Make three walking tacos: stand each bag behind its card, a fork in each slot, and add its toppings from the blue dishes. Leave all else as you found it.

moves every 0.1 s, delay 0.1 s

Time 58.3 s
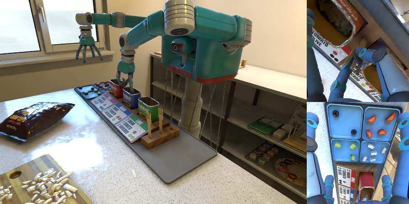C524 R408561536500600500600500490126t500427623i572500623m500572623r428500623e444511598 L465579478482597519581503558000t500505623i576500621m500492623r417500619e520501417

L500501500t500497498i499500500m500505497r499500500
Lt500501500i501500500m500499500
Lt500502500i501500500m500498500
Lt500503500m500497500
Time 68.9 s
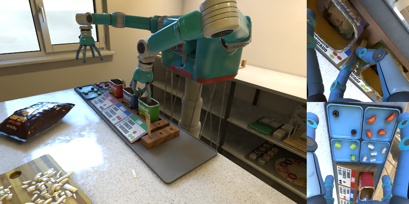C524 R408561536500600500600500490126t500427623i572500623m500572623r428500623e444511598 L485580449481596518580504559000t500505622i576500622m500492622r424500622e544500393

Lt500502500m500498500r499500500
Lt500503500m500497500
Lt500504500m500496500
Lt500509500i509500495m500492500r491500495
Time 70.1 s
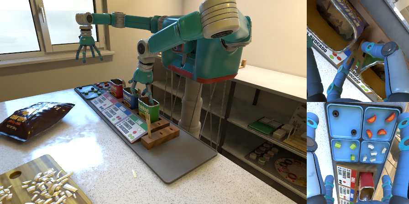C524 R408561536500600500600500490126t500427623i572500623m500572623r428500623e444511598 L486580449481596518580504559019t500516623i592500612m500483623r406500610e544500393

Lr498500498
L501488500r498500498
L501471500r498500498
L502459494r498500498
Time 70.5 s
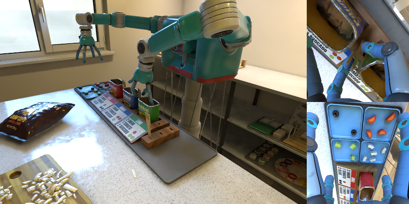C524 R408562536500600500600500490126t500427623i572500623m500572623r428500623e444511598 L486579449481596519580504559019t500516623i592500612m500483623r407500611e545499393

L504457483r496500497
L507469468501501499500t500498499i504500497m500503499e528487490
L509485455t500494498i502500498m500508497r498500498
L511496448501500499500t500498499i503500497m500502499r497500497
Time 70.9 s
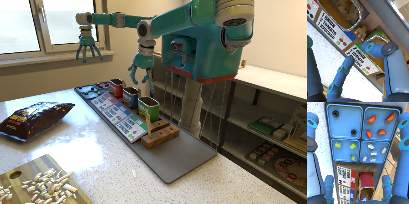C524 R408561536500600500600500490126t500427623i572500623m500572623r428500623e444511598 L487563441482596519581504559019t500516623i593500612m500484622r407500611e554492390

L511499445t500502501i502500498m500498501
L511499445500500499500
L511499446500500498500m500497502
L510500446e519504495
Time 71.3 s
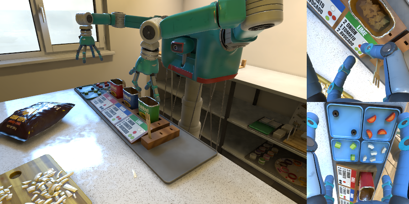C524 R408561536500600500600500490126t500427623i572500623m500572623r428500623e444511598 L491562418483596520581502559016t500515623i595500609m500485622r407500612e568495384

L510502446500500499500e516504496
L509507453e511506497
L507516465
L505515479500500500500
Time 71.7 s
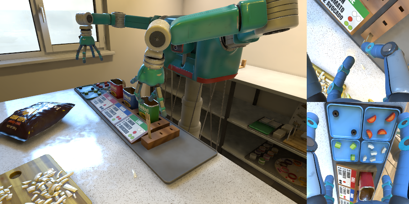C524 R408561536500600500600500490126t500427623i572500623m500572623r428500623e444511598 L495564395484597521581501559019t500516623i596500609m500484623r407500612e575497382

L502506492
L501500499500500500500
hold
hold
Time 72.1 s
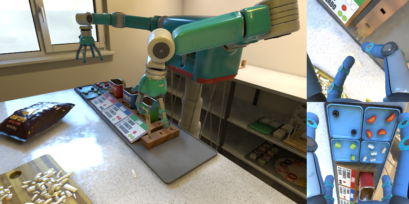C524 R408561536500600500600500490126t500427623i572500623m500572623r428500623e444511598 L496568389485597521581500559019t500516623i596500609m500484623r407500612e575499381

L500504507
L500511516
L500517517
L500520509
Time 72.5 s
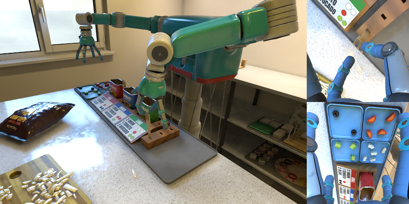C524 R408561536500600500600500490126t500427623i572500623m500572623r428500623e444511598 L496572393485597521581500559019t500516623i596500609m500484623r407500612e575500381

L500520502
L501519500
L501513500
hold
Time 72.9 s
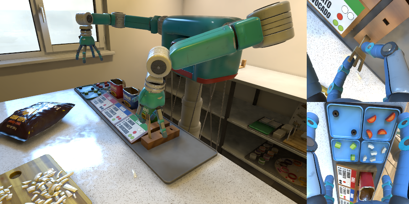C524 R408561536500600500600500490126t500427623i572500623m500572623r428500623e444511598 L496581394485597521581500559019t500516623i596500609m500484623r407500612e573504381

L501499501
Lt500495500m500505500
hold
Lt500495500m500505500
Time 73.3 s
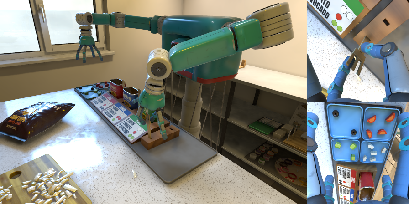C524 R408561536500600500600500490126t500427623i572500623m500572623r428500623e444511598 L496581394485597521581500559015t500514623i596500609m500485623r407500612e573505381

Lt500495500m500506500
Lt500495500m500506500
Lt500495500m500506500
Lt500495500m500506499
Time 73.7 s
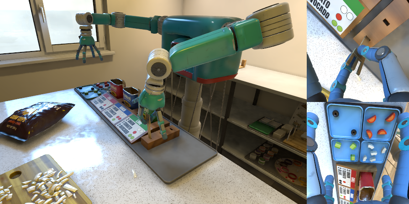C524 R408561536500600500600500490126t500427623i572500623m500572623r428500623e444511598 L496581394485597521581500559003t500508623i596500609m500491624r407500611e573505381

Lt500497498m500505497r497500497
L501499500t500494496i497500503m500511493r499500499
Lt500490492i495500504m500517488r502500501
Lr504500503
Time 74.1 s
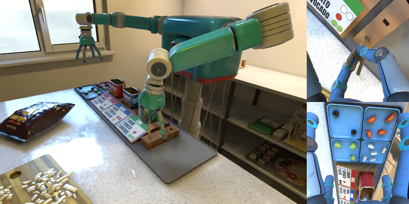C524 R408561536500600500600500490126t500427623i572500623m500572623r428500623e444511598 L496581394485597521581500559000t500507623i595500610m500494623r408500612e573505381

Lt500489493i495500504m500516490r504500503
Lt500489494i495500504r503500502
Li494500504m500515491
Li494500504
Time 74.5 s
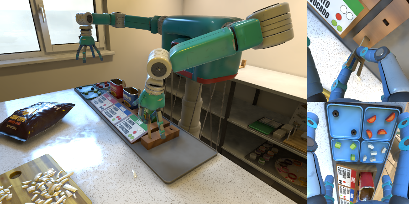C524 R408561536500600500600500490126t500427623i572500623m500572623r428500623e444511598 L496581394485597521581500559000t500506622i589500615m500494623r415500618e573505381

Rt500501500i499500500m500499500r501500500 L501495501i494500504r499500499
Rt500508503i489500504m500489504r511500504 L501481501i494500503m500516490
Rt500504500i496500500m500496500r504500500 L500465500
Rt500507502i489500503m500489503r511500503 L500453500
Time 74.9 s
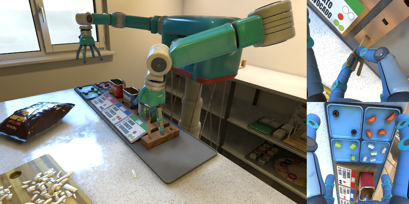C524 R408561536500600500600500490124t500431625i568500625m500568625r432500625e444511598 L496576394485597521581500559000t500506622i581500619m500494623r419500620e573503381

Rt500517503i474500503m500474503r526500503 L502447503i495500502e506478504
Rt500501499i500500498m500500498r500500498 L505448510499500499500e508476505
Rt500498498i505500497m500505497r495500497 L509455520499500500500
Rt500495497i510500496m500510496r490500496 L514473534498500501500
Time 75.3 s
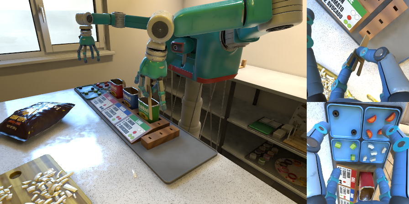C524 R408561536500600500600500490102t500440626i555500627m500555627r445500627e444511598 L497555397485597520581500559000t500506622i577500621m500494623r419500620e577495382

Rt500501498i503500497m500503497r497500497 L519491545497500502500
Rt500504499i499500499m500499499r501500499 L520506547497500502500
Rt500505499i497500499m500497499r503500499 L517519540498500502500
Rt500506500i495500501m500495501r505500501 L510535524e496507498
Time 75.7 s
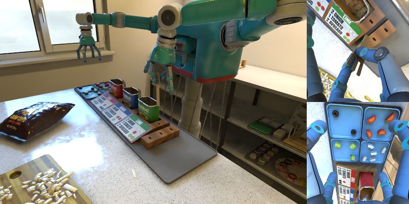C524 R408561536500600500600500490108t500440623i561500623m500561623r439500623e444511598 L504553415482597516581505559000t500506622i576500621m500494623r419500620e582490383

Rt500514500i481500501m500481501r519500501 L505544510e491512497
Rt500502500i495500500m500495500r505500500 L502538503
Rt500499500i499500499m500499499r501500499 L501526501
Rt500502500i493500499m500493499r507500499 L501512501
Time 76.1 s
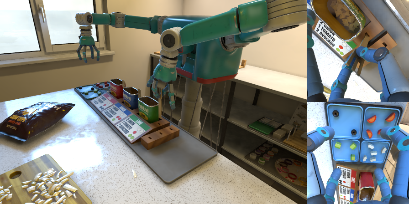C524 R408562536500600500600500490089t500448623i550500624m500550624r450500624e444511598 L506570419482597516581505559000t500506622i576500621m500494623r419500620e579495382

Rt500499500i503500500m500503500r497500500
Ri503500500m500503500r497500500 L501499500
hold
hold
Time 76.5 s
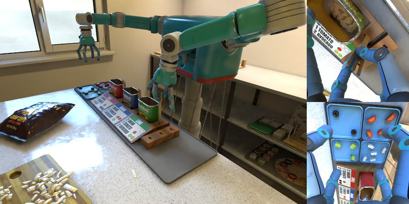C524 R408561536500600500600500490093t500446623i552500624m500552624r448500624e444511598 L506572419482597516581505559000t500506622i576500621m500494623r419500620e579496382

hold
L500500500
L498501499
L497502498
L498503498
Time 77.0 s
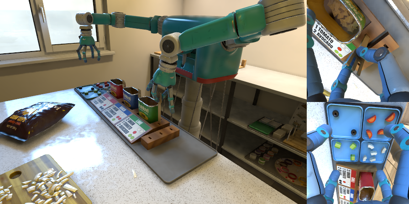C524 R408561536500600500600500490095t500446623i554500623m500554623r446500623e444511598 L505573419482597516581505559000t500506622i576500621m500494623r419500620e578497382

L500503500
L501503501
L501504500
L501504500
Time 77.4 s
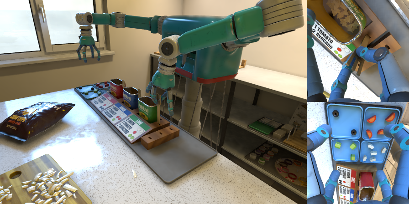C524 R408561536500600500600500490095t500446623i554500623m500554623r446500623e444511598 L505575419482597516581505559000t500506622i576500621m500494623r419500620e577498382

L501504500
L501504501
L501503501
L501503500
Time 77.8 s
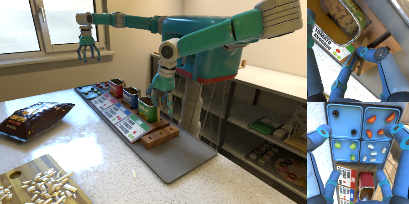C524 R408561536500600500600500490095t500446623i554500623m500554623r446500623e444511598 L505577419482597516581505559000t500506622i576500621m500494623r419500620e577499381

L501504500
L501504501
L501503501t500491495m500514492
L501502501t500496498m500506497r499500499
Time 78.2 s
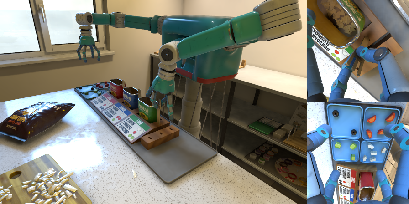C524 R408561536500600500600500490095t500446623i554500623m500554623r446500623e444511598 L505579419482597516581506559000t500506622i576500621m500494623r419500620e576500381

Lt500501500m500499500r499500500
Lt500502500m500498500
L500498500t500503500m500497500
Lt500504500m500496500
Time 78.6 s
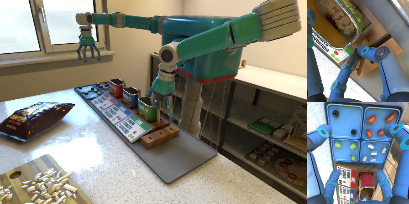C524 R408561536500600500600500490095t500446623i554500623m500554623r446500623e444511598 L505580419482597516581505559003t500508623i576500621m500492623r419500620e576500381

Lt500508500i508500496m500492500r493500496
Li514500492r491500494
Li512500493r493500495
Li511500493m500497500r492500494
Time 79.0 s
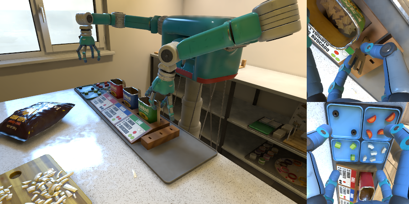C524 R408561536500600500600500490095t500446623i554500623m500554623r446500623e444511598 L505580419482597516581505559017t500516623i584500617m500485623r413500616e576500381

Li508500494r493500494
Li507500495
Li505500496r496500497
hold
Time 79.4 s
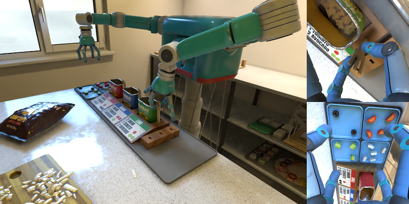C524 R408561536500600500600500490095t500446623i554500623m500554623r446500623e444511598 L505580419482597516581505559019t500517623i594500610m500484623r408500612e576500381

hold
Rt500503500i498500500m500498500r502500500 L501483500i501500499r498500498
Rt500510500i489500500m500489500r511500500 L501469500t500501500m500498500
Rt500503500i499500500m500499500r501500500 L501467501e507485503
